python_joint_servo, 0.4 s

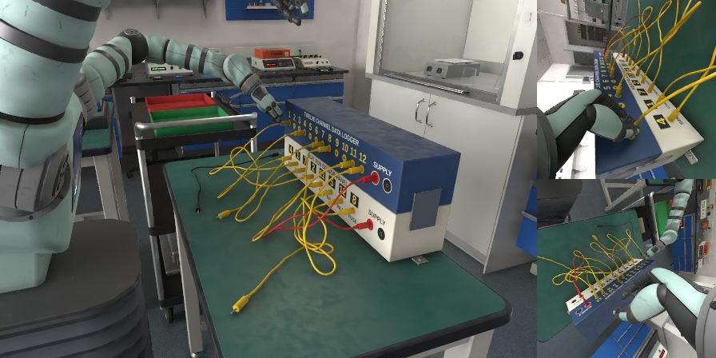R joints 168 49 -127 75 -56 89 90, 500 -99 453, 46 -38 -80, 0 90 -43, 9, tips 13 24 104, 13 54 105, 5 37 63. L joints 109 85 -105 90 -42 37 72, 626 309 162, 60 3 -80, -12 99 -5, 0, tips 14 -28 105, 14 -42 105, 6 -38 53. Torso joints 177. Base. Camera 218 -733 458, 31 87 -39, 94 -34 -1
right.servo_j([2.937, 0.860, -2.215, 1.308, -0.983, 1.545, 1.577])
right.gripper.move(0.009)
right.move_thumb(0.013, 0.024, 0.104)
right.move_index(0.013, 0.054, 0.105)
right.move_middle(0.005, 0.037, 0.063)
left.servo_j([1.895, 1.486, -1.824, 1.565, -0.736, 0.639, 1.258])
left.gripper.move(0.000)
left.move_thumb(0.014, -0.028, 0.105)
left.move_index(0.014, -0.042, 0.105)
left.move_middle(0.006, -0.038, 0.053)
torso.move(0.177)
base.move(0.000, 0.000, 0.000)

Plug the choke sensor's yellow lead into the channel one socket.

right.servo_j([2.938, 0.859, -2.215, 1.307, -0.983, 1.546, 1.578])
right.move_index(0.012, 0.055, 0.105)
left.servo_j([1.898, 1.506, -1.829, 1.594, -0.746, 0.618, 1.270])
left.move_thumb(0.014, -0.042, 0.101)
left.move_index(0.016, -0.032, 0.101)
